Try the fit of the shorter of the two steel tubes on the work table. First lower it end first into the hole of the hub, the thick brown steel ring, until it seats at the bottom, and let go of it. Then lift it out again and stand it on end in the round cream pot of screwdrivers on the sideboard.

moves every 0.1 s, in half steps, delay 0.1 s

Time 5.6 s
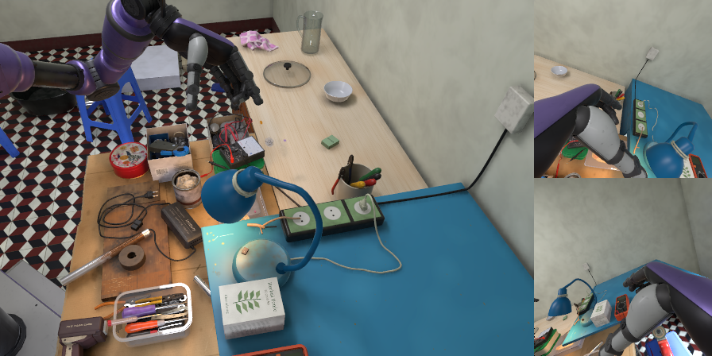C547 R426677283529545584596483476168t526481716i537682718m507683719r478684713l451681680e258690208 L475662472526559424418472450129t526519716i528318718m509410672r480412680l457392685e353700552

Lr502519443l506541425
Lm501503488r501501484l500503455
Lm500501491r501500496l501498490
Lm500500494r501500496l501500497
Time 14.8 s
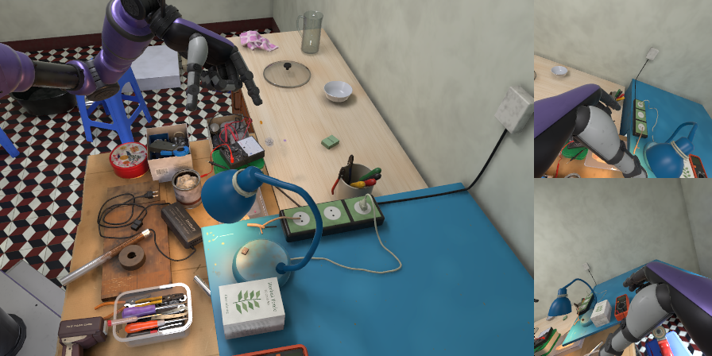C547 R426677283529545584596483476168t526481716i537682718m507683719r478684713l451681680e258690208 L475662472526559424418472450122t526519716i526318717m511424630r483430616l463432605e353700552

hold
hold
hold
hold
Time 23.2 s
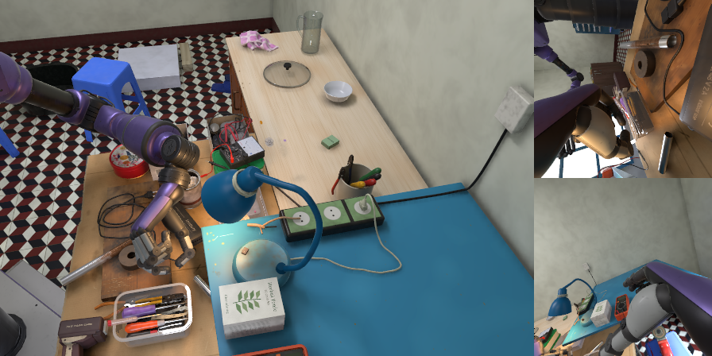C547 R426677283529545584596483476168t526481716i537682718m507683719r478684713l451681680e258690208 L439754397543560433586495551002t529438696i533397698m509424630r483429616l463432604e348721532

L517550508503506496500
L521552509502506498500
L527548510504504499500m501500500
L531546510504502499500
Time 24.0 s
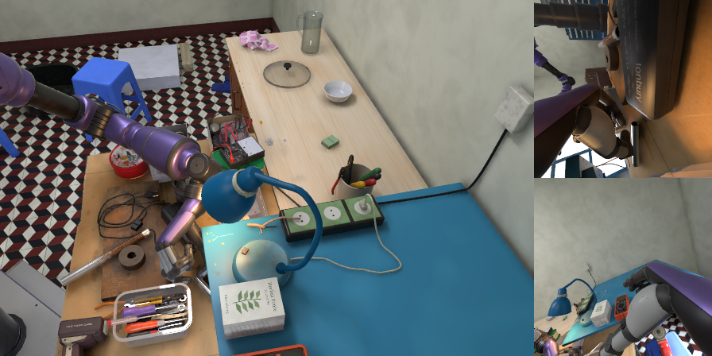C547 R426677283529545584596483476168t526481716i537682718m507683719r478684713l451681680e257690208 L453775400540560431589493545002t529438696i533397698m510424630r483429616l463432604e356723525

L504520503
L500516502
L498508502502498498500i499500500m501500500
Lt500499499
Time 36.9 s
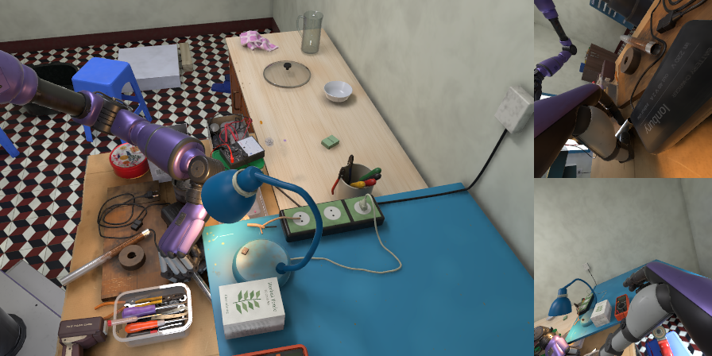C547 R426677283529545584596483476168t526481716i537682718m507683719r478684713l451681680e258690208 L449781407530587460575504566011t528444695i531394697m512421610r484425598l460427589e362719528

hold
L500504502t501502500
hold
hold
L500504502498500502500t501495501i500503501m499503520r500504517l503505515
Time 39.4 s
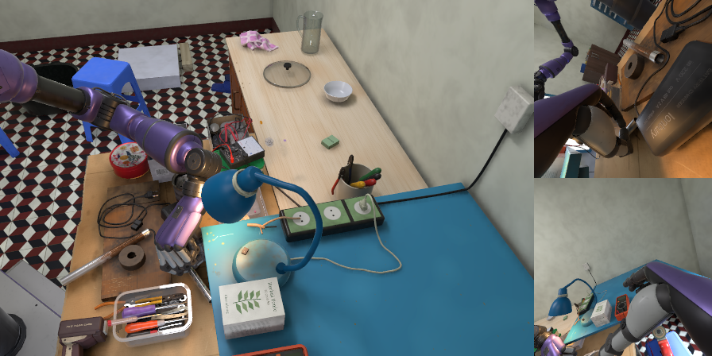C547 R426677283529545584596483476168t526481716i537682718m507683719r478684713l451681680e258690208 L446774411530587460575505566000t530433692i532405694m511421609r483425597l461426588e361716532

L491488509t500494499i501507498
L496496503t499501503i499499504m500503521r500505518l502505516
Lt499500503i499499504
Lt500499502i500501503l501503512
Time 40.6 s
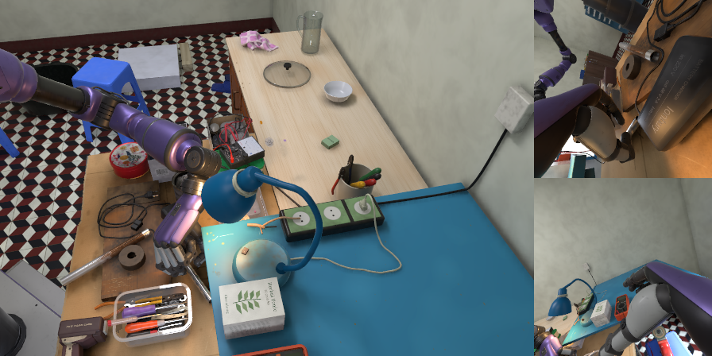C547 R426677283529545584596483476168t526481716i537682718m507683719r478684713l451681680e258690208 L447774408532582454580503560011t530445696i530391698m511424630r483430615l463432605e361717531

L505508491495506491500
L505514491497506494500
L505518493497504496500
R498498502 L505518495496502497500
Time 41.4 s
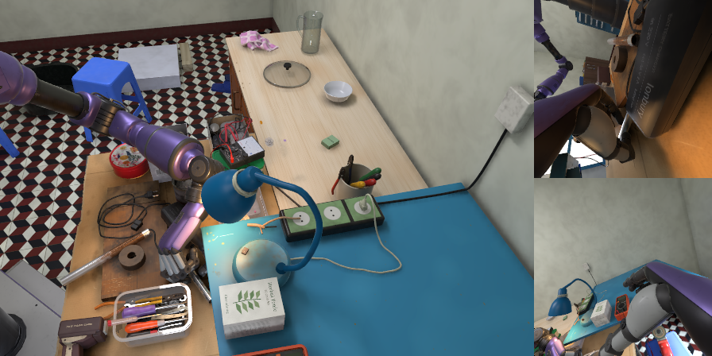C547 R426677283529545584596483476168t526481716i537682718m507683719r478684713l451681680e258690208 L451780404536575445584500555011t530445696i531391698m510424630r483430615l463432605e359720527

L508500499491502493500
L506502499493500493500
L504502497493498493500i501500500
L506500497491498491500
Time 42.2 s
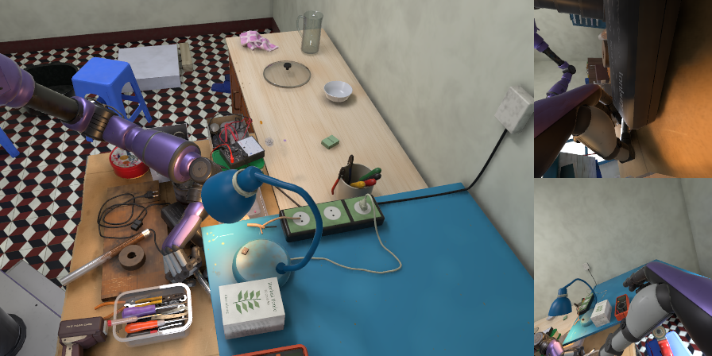C547 R426677283529545584596483476168t526481716i537682718m507683719r478684713l451681680e258690208 L455780402544562435584499555011t530445696i532391698m509424630r483430615l463432605e352725525

L506504497491496493500
L507504495491496491500
L506504497493496491500i499499501
L504504499495498493500
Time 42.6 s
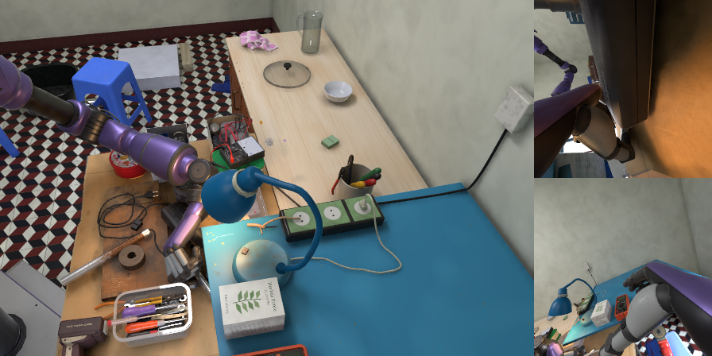C547 R426677283529545584596483476168t526481716i537682718m507683719r478684713l451681680e258690208 L457780401549555432582498557011t530445696i532392697m509424630r483430615l463432605e347728523

L502504498i499499501
Li499499501m499500500
Li499499501
hold
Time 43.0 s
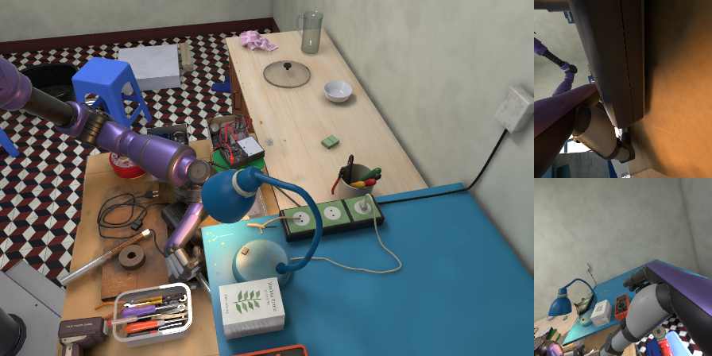C547 R426677283529545584596483476168t526481716i537682718m507683719r478684713l451681680e258690208 L457780401550553431582498557011t530445696i531392697m509424630r483430615l463432605e347728522

L500502500500500500500t500495500i500504501m500500501
L500504500498498500500m501500500
L500504500498498502500i501505500
Lt500497500i501506500
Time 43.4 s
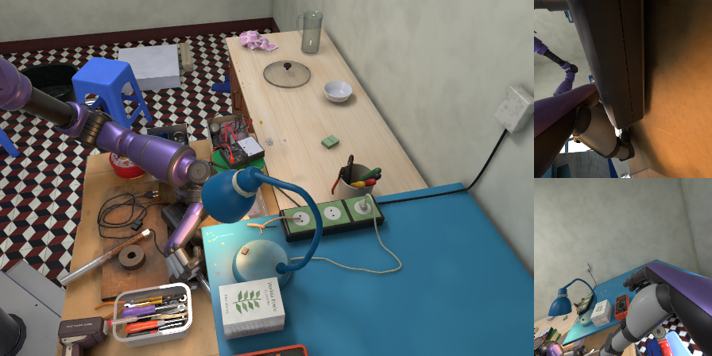C547 R426677283529545584596483476168t526481716i537682718m507683719r478684713l451681680e258690208 L457780401550553431582499558005t530441696i531394699m510424629r483430615l463432605e346729522

hold
L500506502t500502499i500501499
L500506502t500498498i499504497m501499498r500499498l500500498
Lt500494497i500508496m501501494r500500495l501500495
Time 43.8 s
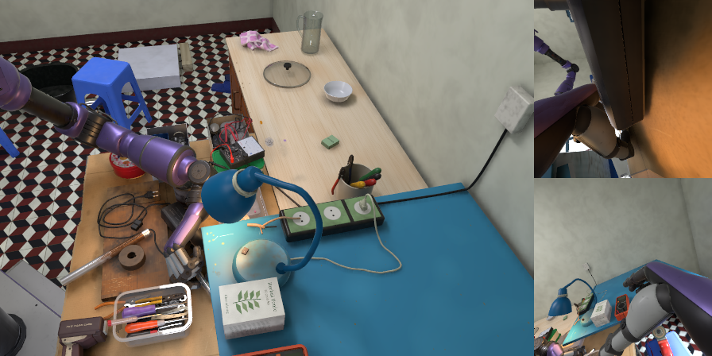C547 R426677283529545584596483476168t526481716i537682718m507683719r478684713l451681680e258690208 L457780400549553431581500558005t529441695i531395698m510424629r483430615l463432604e347729522

Lt501491497i501511496m501501494r500500495
Lm500500494r500500495l501499496
Lm500500494r500499495l501499496
Lt502491497m500500495r500499495l501499496
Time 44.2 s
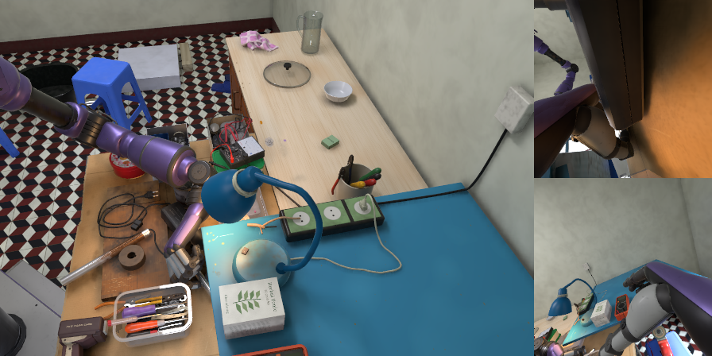C547 R426677283529545584596483476168t526481716i537682718m507683719r478684713l451681680e258690208 L457780400550553431581499558002t529439695i531397697m511424620r483430608l463431598e346729522

Li502509496m500500495r500499495l501499496
Lm500500495r499499495l500499496
Lm500500495r499499495l500499496
Lm500499496r499499496l500499496
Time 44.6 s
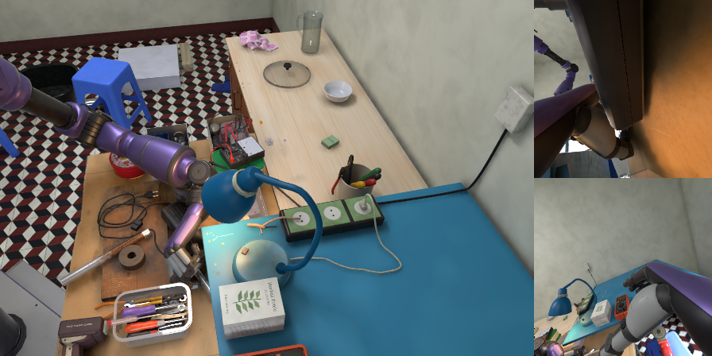C547 R426677283529545584596483476168t526481716i537682718m507683719r478684713l451681680e258690208 L457780400550553431581499558002t529439695i531397697m511424614r483429602l463429592e346729522

L498498502
L498494502m500498498r500498498l500498498
L500490502t501492497m500498498r500497498
L500488502t500495499i500506498m500498498l500499499
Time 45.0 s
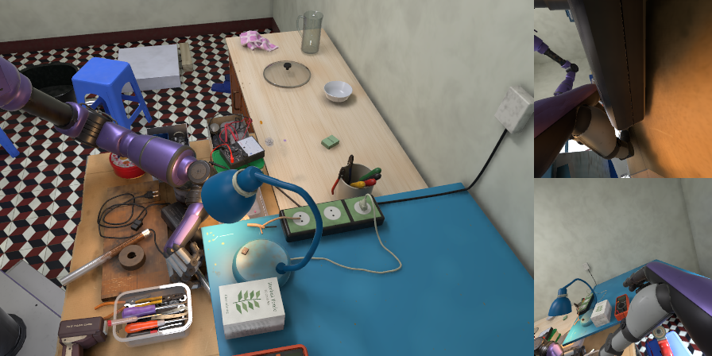C547 R426677283529545584596483476168t526481716i537682718m507683719r478684713l451681680e258690208 L457779401550553431581499558003t530439695i531397697m511422610r483427599l462427589e346729522

Lt500497499i500504499r499497499
hold
hold
Lt500495498i501506497
L498496502t500494498i501507497
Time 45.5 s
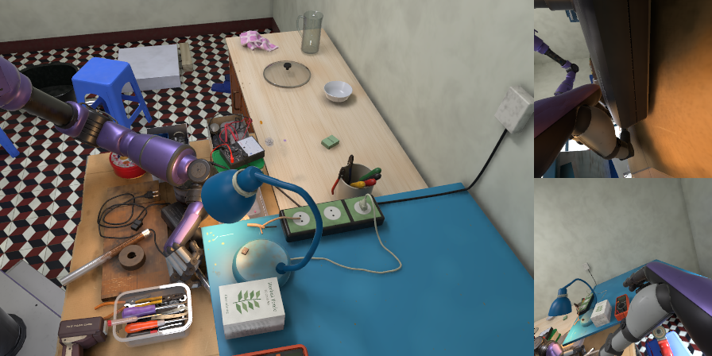C547 R426677283529545584596483476168t526481716i537682718m507683719r478684713l451681680e258690208 L457779401550553431581499558005t529440695i531397698m511421609r482424598l461427589e347728522

Lt501493498
Lt501492497i502508496
Lt501491497i502509496
hold
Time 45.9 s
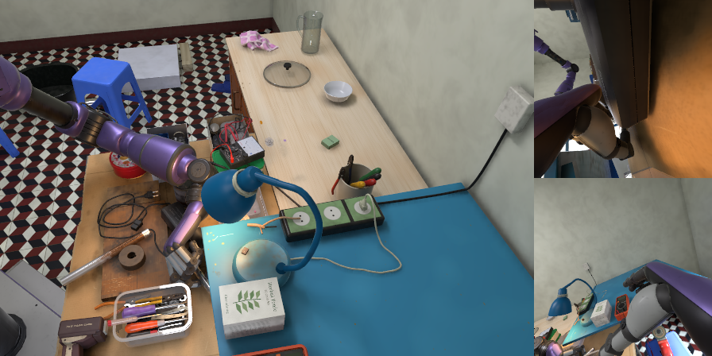C547 R426677283529545584596483476168t526481716i537682718m507683719r478684713l451681680e258690208 L457778401550553431581499558004t529439695i531398697m511421609r482424598l461427589e347728523

L496496499502502500500t501490497
L490492497506506501500
L482486498512508504500
L472480498519508507500
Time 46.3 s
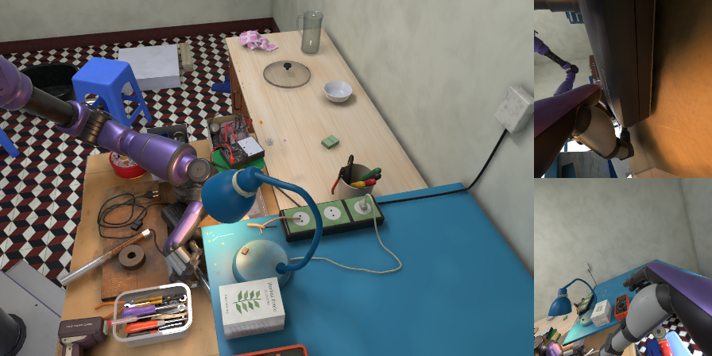C547 R426677283529545584596483476168t526481716i537682718m507683719r478684713l451681680e258690208 L456778400547555432583498556004t529439695i531398697m511421609r482424598l461427589e350726524

L463470503525506509500
L456462512529504512500
L453458520528498514500
L450458524526492518500
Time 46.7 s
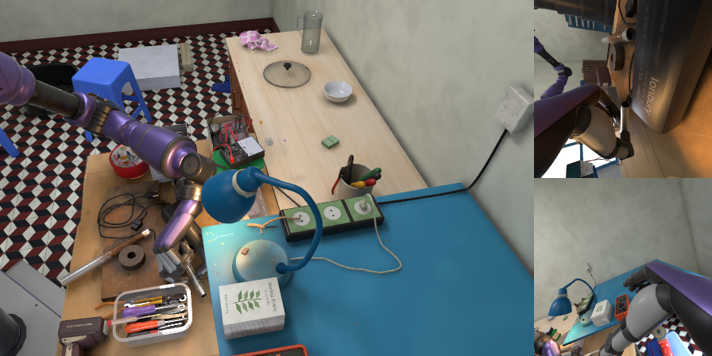C547 R426677283529545584596483476168t526481716i537682718m507683719r478684713l451681680e258690208 L447772402542572444585492553004t529439695i531397697m511421609r482424598l461427589e357718532

L454460526524486519500
L458462527521484521500
L462464525519482523500
L467466524517480522500e534490490
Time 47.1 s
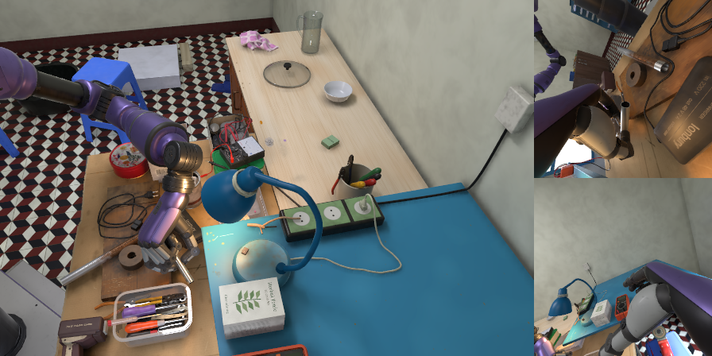C547 R426677283529545585596483476168t526481716i537682718m507683719r478684713l451681680e258690208 L437765409537586465578492562004t529439695i531397697m511421609r482424598l461427589e362710538

L469468522515478522500
R496500501 L471468520515476524500
R494502503498500502500 L473470519513476524500
R494504503498498502500 L474472517513476524500
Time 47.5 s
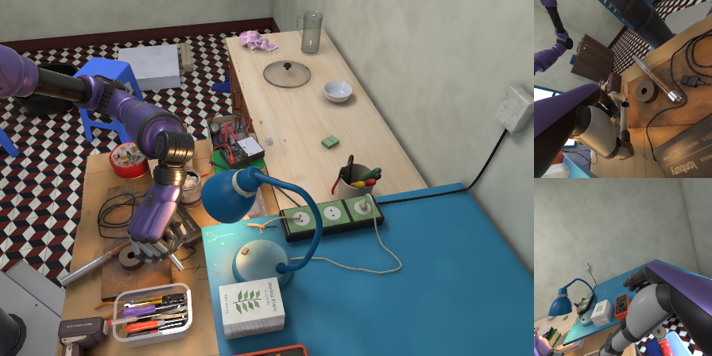C547 R426678284529545584596483476168t526481716i537682718m507683719r478684713l451681680e257690208 L430758415527595483566495575004t529439695i531397697m511421609r482424598l461427589e365707540

R494504503498498502500 L474474515511476524500
R492508503496498501500 L478474515511476524500
R490510503496498503500 L478476515511476526500
R490510503496496503500 L480476513509476525500
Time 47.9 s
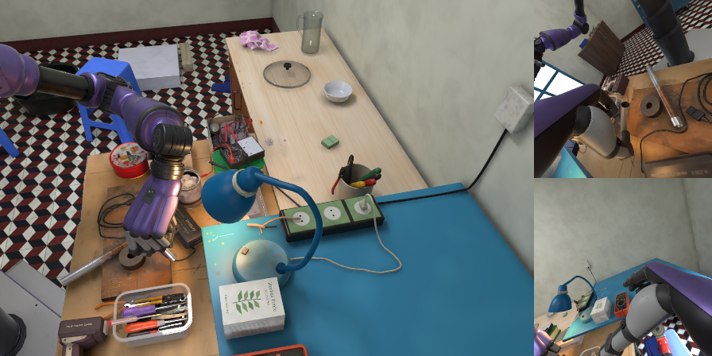C547 R424680284527548584596484478168t526481716i537682718m507683719r478684713l451681680e257689207 L424753419511599496551498586004t529439695i531397697m511421609r482424598l461427589e368705540

R490512503496496503500 L480480511507474523500
R490512503496496503500 L480482511507474523500e512510483
R489510505496496503500 L478484511505476525500
R489512505496496503500 L481486509505476525500
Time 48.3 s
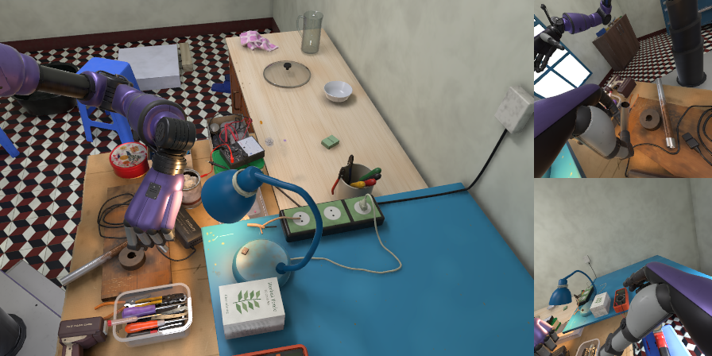C547 R422683284523551583597486482168t526481716i537682718m507683719r478684713l451681680e257688207 L418749422492600502532501595004t529439695i531397697m511421609r482424598l461427589e367706540

R489512505496498503500 L483490508505474525500
R490510503496498503500 L481492508505474525500
R490510503496496503500 L481492506503476525500
R490510503496496503500 L481496506501476524500
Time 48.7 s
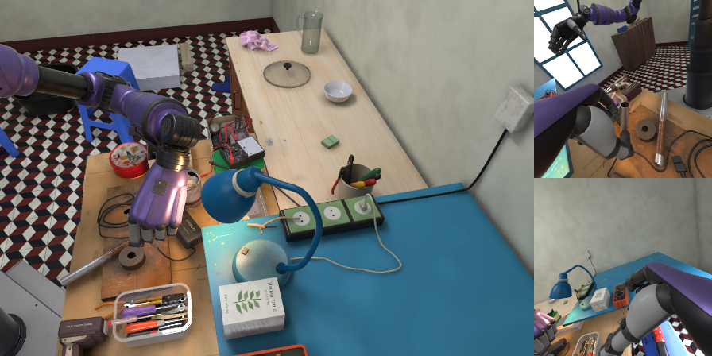C547 R420686285520554582598488484168t526481716i537682718m507683719r478684713l451681680e257688206 L413746423472596501512503599004t529439695i531397697m511421609r482424598l461427589e363706541

R492508503496498501500 L481500506499474524500
R492504503496498501500 L481502504499474524500
R494504503 L481506504499476524500
R496502501 L480510501497476524500
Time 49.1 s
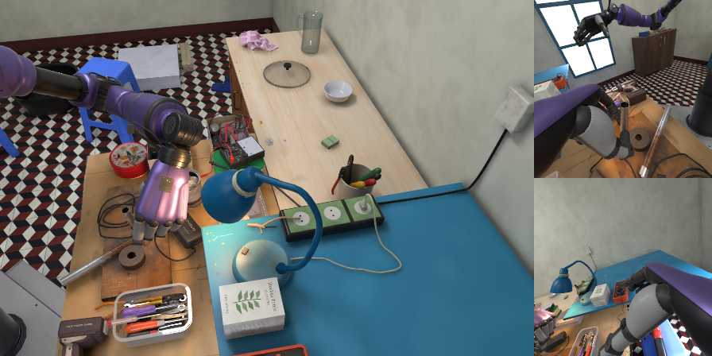C547 R418688285517557581598489486168t526481716i537682718m507683719r478684713l451681680e257687206 L409746423455589492490505599004t529439695i531397697m511421609r482424598l461427589e355710543

R496502501 L480514499495474522500e466528485
L480518497495474522500e464530483
L480520497495478520500e468526484
L482522496496482516500
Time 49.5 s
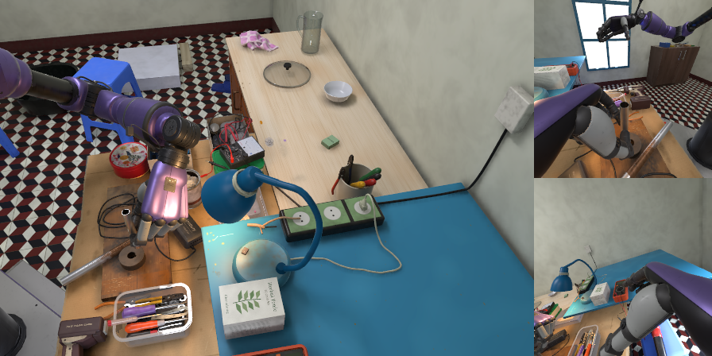C547 R418689285517557581599489486168t526481716i537682718m507683719r478684713l451681680e257687206 L404749422443579477469505595004t529439695i531397697m511421609r482424598l461427589e341715542

L486516496494486511500
L488512496497492508500
L494508499499496504500
R498498500
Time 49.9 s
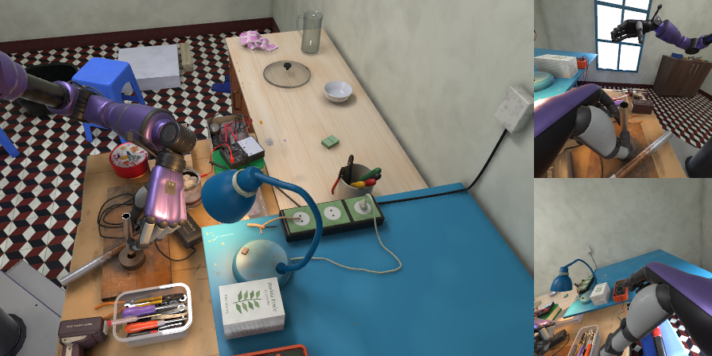C547 R418689285517557581599490486168t526481716i537682718m507683719r478684713l451681680e257687206 L401752421440573469459506591004t529439695i531397697m511421609r482424598l461427589e334718541

hold
hold
hold
hold
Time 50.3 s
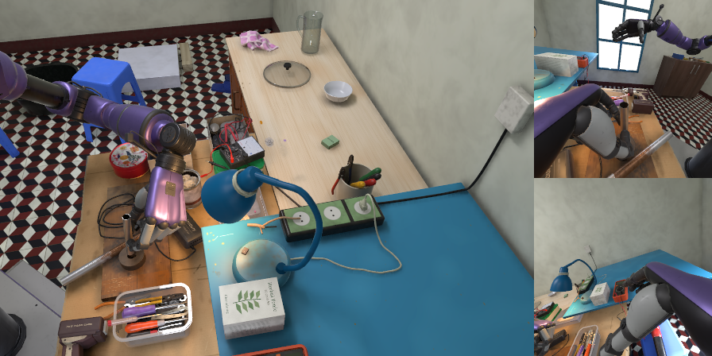C547 R418689285517557581599490486168t526481716i537682718m507683719r478684713l451681680e256687205 L401752421439573469459505591004t529439695i531397697m511421609r482424598l461427589e335718541

hold
R496496503
hold
hold
hold
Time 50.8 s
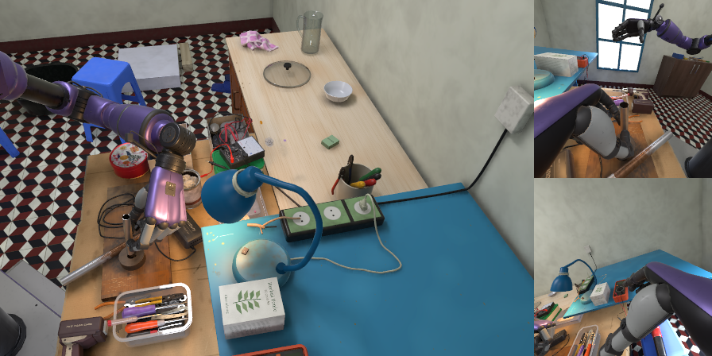C547 R418689285517557581599490486168t526481716i537682718m507683719r478684713l451681680e256687205 L401752421439573469459505591004t529439695i531397697m511421609r482424598l461427589e335718541

L498502500502500502500
L498506498507500507500
L499508496507500507500
L498506498504500503500
L496506501
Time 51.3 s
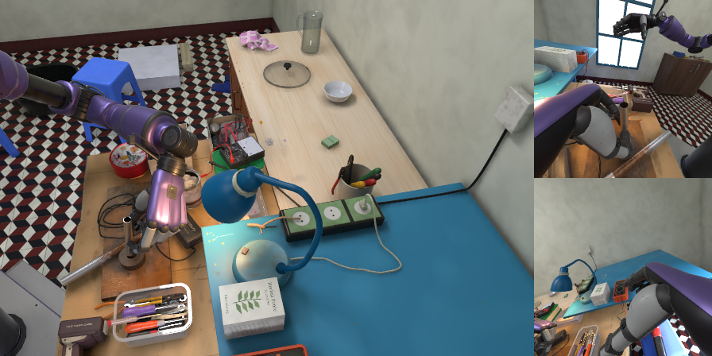C547 R418689285517557580599490486168t526481716i537682718m507683719r478684713l451681680e256687205 L401754420436572472460500591004t529439695i531397697m511421609r482424598l461427589e338717541

L496508501
L498508502
L498506502
L500502502
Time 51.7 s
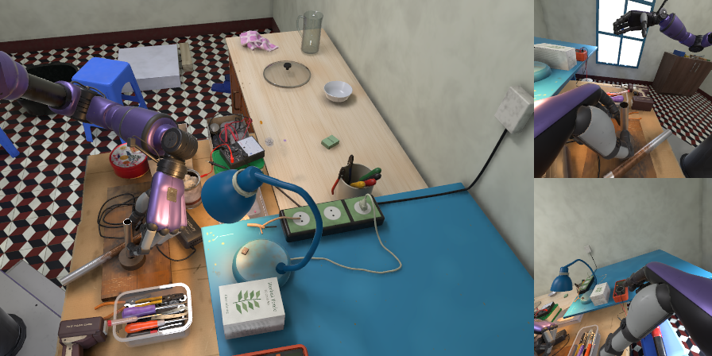C547 R418689285517557581599490486168t526481716i537682718m507683719r478684713l451681680e256687205 L401756420436572472459500591004t529439695i531397697m511421609r482424598l461427589e337717541

L504500503
L506500503
L504500503
L500500502500500498500
